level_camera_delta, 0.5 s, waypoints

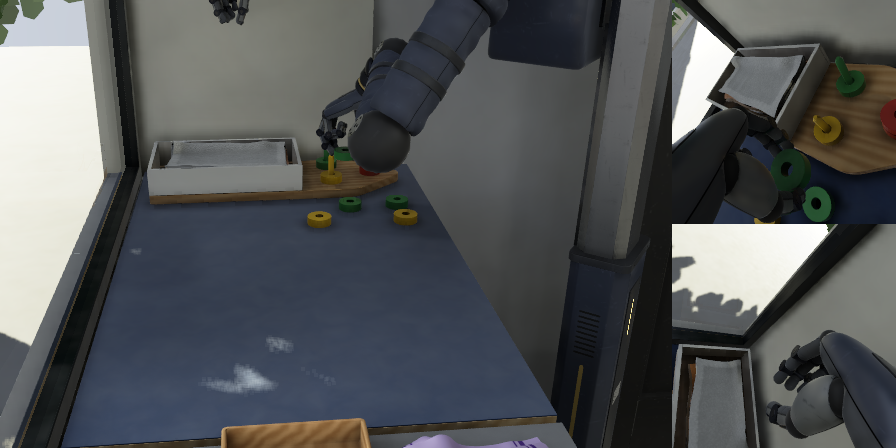R -202 251 1588, 0 100 0, -90 0 44, 20, tips 15 29 124, 21 64 125, 4 65 125, -13 65 121, -28 66 109. L 24 495 1507, 0 100 0, 89 0 -46, 40, tips 15 -19 124, 24 -73 125, 7 -73 125, -9 -41 63, -21 -40 57. Base. Camera 1544, 0 40 92, 100 -1 0

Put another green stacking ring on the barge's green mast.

R500500500500500500499t500500500i500500500m500500500r500500500l500500500 L482483568500506500497t500498500i499501500m500502500r499500501l500500501 B500500500
